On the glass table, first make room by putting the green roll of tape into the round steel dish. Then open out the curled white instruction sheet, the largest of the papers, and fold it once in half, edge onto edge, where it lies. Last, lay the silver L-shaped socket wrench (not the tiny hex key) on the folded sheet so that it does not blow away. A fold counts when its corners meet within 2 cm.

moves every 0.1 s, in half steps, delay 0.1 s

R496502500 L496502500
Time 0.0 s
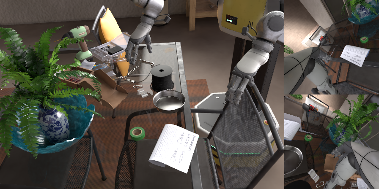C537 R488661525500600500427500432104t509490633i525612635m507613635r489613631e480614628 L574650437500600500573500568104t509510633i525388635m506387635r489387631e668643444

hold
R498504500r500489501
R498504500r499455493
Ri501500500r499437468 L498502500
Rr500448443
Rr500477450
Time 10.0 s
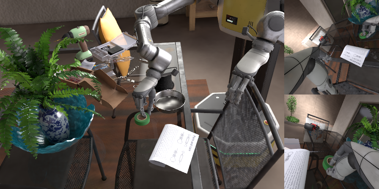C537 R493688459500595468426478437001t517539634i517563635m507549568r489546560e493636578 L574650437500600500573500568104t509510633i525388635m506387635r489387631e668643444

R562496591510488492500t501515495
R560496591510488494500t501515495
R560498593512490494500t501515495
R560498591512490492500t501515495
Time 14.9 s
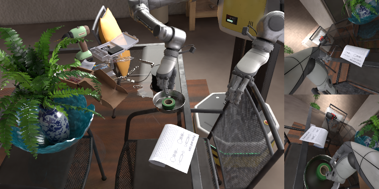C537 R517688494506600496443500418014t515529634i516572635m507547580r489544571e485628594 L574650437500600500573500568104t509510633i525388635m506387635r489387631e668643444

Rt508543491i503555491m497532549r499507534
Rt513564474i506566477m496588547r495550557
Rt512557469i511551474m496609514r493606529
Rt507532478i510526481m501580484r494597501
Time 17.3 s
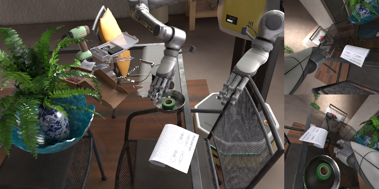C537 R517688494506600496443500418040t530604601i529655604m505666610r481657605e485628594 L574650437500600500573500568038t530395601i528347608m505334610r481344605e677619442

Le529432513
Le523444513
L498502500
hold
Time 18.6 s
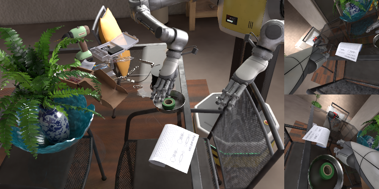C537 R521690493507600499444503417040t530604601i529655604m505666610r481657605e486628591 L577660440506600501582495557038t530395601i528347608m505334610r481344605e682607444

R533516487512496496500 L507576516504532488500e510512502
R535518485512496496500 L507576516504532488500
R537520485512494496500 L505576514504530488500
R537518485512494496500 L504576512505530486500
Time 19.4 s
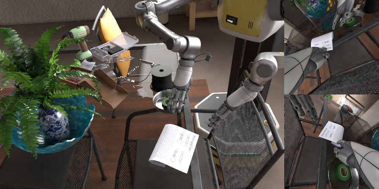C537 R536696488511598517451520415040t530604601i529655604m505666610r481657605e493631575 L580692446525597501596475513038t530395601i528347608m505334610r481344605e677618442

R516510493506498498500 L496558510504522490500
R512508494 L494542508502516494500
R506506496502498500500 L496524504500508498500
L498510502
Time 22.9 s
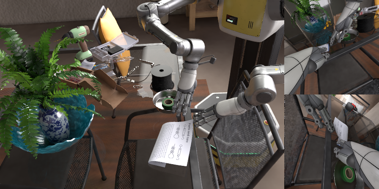C537 R540698486512597521453524415040t530604601i529655604m505666610r481657605e496632571 L566698450502597525600499497038t530395601i528347608m505335610r481344605e673628442

hold
hold
hold
hold
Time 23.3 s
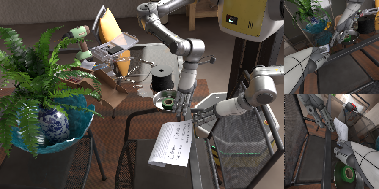C537 R540698486512597521453524415040t530604601i529655604m505666610r481657605e496632571 L566697450501597525600500497038t530395601i528347608m505335610r481344605e673628442

L498504502
L498504504
hold
hold
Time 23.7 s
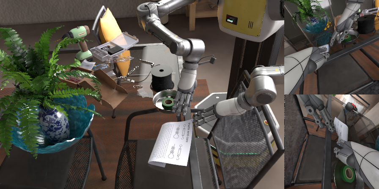C537 R540698486512597521453524415040t530604601i529655604m505666610r481657605e496632571 L566698451501597525600500497038t530395601i528347608m505335610r481344605e673628442

hold
R488516494498498502500
R480530487496496502500
R475540481494494504500
R471544477494494504500
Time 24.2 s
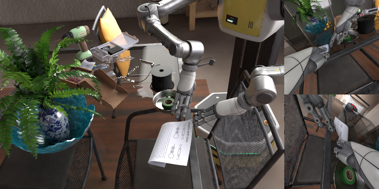C537 R538700485511597520454523414040t530604601i529655604m505666610r481657605e496633571 L566698451501597525600500497038t530395601i528347608m505335610r481344605e673628442

R477538477496496502500
R485530481
R491524484498498500500
R493520486e515516485
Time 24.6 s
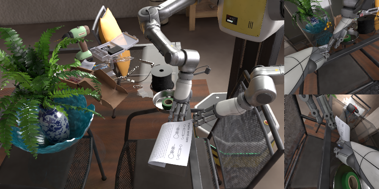C537 R534708480509598518456520412040t530604601i529655604m505666610r481657605e498637570 L566698451501597525600500497038t530395601i528347608m505335610r481344605e673628442

R494512492e510512488
L494504502e504494500
L482512503496500500500
L466518505490500500500
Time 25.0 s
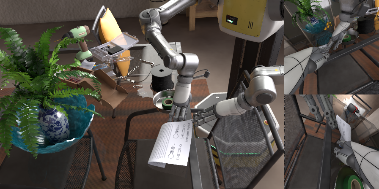C537 R533710478508598517457519412040t530604601i529655604m505666609r481657605e499639569 L565698451501597525600500497038t530395601i528347608m505335610r481344605e673628442

L454526506486500501500
L446526504482500501500
L438518492480500501500
L429508477480500501500
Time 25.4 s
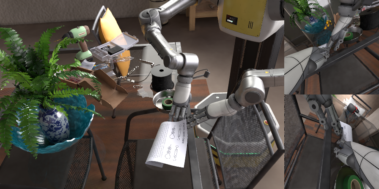C537 R533710478508598517457519412040t530604601i529655604m505666610r481657605e499639569 L557702451501599516600500497038t530395601i528347608m505335610r481344605e665632441

L423500471482500501500
L421496471484500501500
L421494473488500502500
L419492477
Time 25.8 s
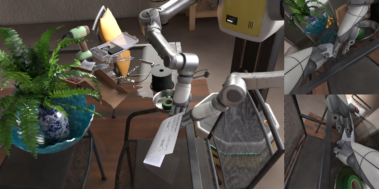C537 R533710478508598517457519412040t530604601i529655604m505666610r481657605e499639569 L541702445500600504600500497038t530395601i528347608m505335610r481344605e651636442

L416492487e430496509
L420496497498500500500
L436498505
Rm499499501 L454502508
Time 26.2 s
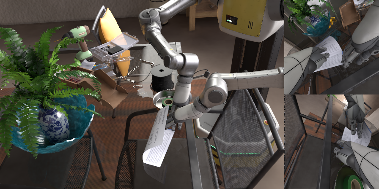C537 R533710478508598517457519412040t530604601i529655604m505666610r481657605e499639569 L525701442500600501600500497038t530395601i528347608m505335610r481344605e635636444

L476502505
L490502502
Rm500500501
hold
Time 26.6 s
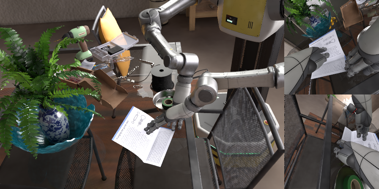C537 R533710478508598517457519412040t530604601i529655604m504665610r481657605e499639569 L519700443500600501600500497038t530395601i528347608m505335610r481344605e629636446

hold
Rm501500500
Rm501499501
Rm500499500 L498504498
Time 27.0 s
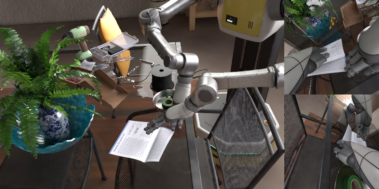C537 R533710478508598517457519412040t530604601i529655604m504666610r481657605e499639569 L519700443500600501600500497038t530395601i528347608m505335610r481344605e629636446

Rm500500499
Rm500499500
hold
Rm500500501
hold
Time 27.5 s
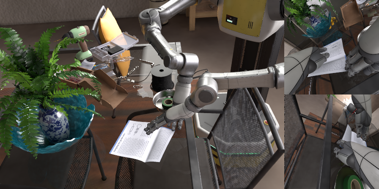C537 R533710478508598517457519412040t530604601i529655604m505665610r481657605e499639569 L519701443500600501600500497038t530395601i528347608m505335610r481344605e629636446

R498496504 L500496500
R502484512 L504486498
R503474528 L510472496
R504468548 L518458495500500498500
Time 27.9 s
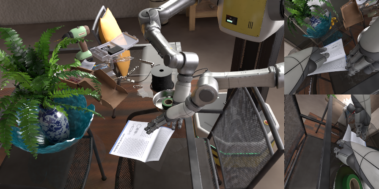C537 R534708479508598517457519412040t530604601i529655604m505666610r481657605e498638570 L519699443500600501600500497038t530395601i528347608m505335610r481344605e630636445

R486456553 L534456491500500492500
R460442544 L554464492499500484500
R435438531 L567474489499500478500
R417448517 L571482487501500476500
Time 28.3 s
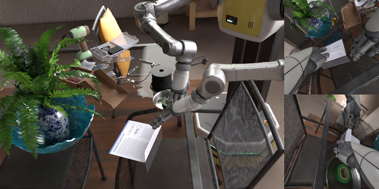C537 R531699489508598516457518412040t530604601i529655604m505666610r481657605e492632579 L527690441505600500600495497038t530395601i528347608m505335610r481344605e635629443

R406462500500502500500 L571482487501500476500e538458490
R405476484496506500500 L571482487499500474500
R413488464492512500500 L569482487499500474500
R424498443488518500500 L567480487499500476500
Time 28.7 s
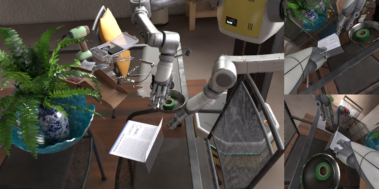C537 R513689490509598516455518412040t530604601i529655604m505666610r481657605e487628587 L544686439522598499598478497038t530395601i528347608m505335610r481344605e642621441

R435510427484522499500 L567486489501500476500
R439514419480524501500 L567486487501500474500
R439514417480526501500 L561486488499500476500
R443514420482524501500 L550486492499500480500
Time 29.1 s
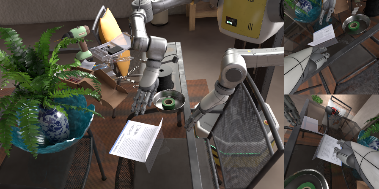C537 R498689475511599504443509419040t530604601i529655604m505666610r481657605e490630581 L559682436538593499593462497038t530395601i528347608m505335610r481344605e648615441

R453512432484520501500 L540490494501500482500
R466510449486514501500 L526494495501500486500e512484498
R477506469490510502500e521502471 L514498497
hold
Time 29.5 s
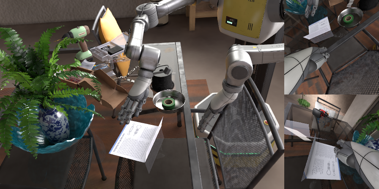C537 R488691461511599492432502427040t530604601i529655604m505666610r481657605e496632571 L569679434549587499587451497038t530395601i528347608m505335610r481344605e651611441

R498510498
hold
hold
hold
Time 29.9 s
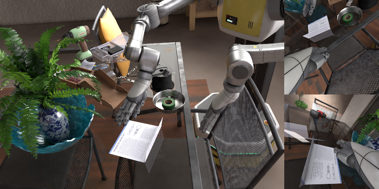C537 R487691459510599490430500428040t530604601i529655604m505666610r481657605e497633570 L570679434549587498587451498038t530395601i528347608m505335610r481344605e651611441

R498502500i500500501
Rt498491510i498495506m500492508r500498502
Rt491460529i493482517m499454525r501477517
Rt484424535i489469524m500403510r504421520 L498502500
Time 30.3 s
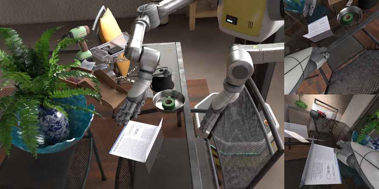C537 R487691459510599490430499428041t529599607i528652608m505660617r481655607e497633570 L570679434549587498587451498038t530395601i528347608m505335610r481344605e651611441

Rt482403521i490470520m502399467r507395482
Ri495475513m503435448r507421450
Ri498486506r504468452
Rt498482496
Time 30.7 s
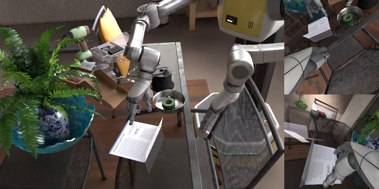C537 R487691459510599490430499428065t510502636i517616633m506549590r489545586e497633570 L570679434549587498587451497038t530395601i528347608m505335610r481344605e651611441

Rm500499494r500499493
Rr500500495
R498506498502498500500
R501514482502494502500
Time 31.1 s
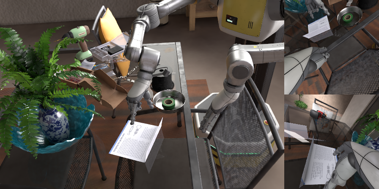C537 R487691459510599490430499428074t509490633i516612634m507547581r489544572e497633570 L570679434549587498587451498038t530395601i528347608m505335610r481344605e651611441

R504524462504490504500
R504536438506484508500
R507548424506480510500
R507560434504484508500
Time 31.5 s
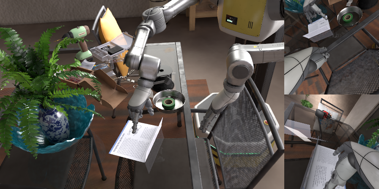C537 R488697449507600494437500422074t509489633i516612634m507547580r489543571e503635561 L570679434549587498587451498038t530395601i528347608m505335610r481344605e651611441

R504564454502492506500
R501556478
R498542494
R498524500
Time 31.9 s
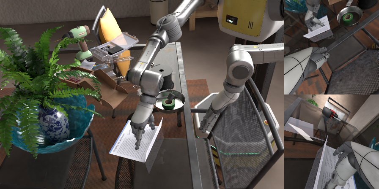C537 R489708441504600497442500419074t509489633i516612634m507547580r489543571e520640547 L570679434549587498587451497038t530395601i528347608m505335610r481344605e651611441

R502510500500498500500
R518506497500494500500t500501500
R538506494500492500500
R556506492500488500500
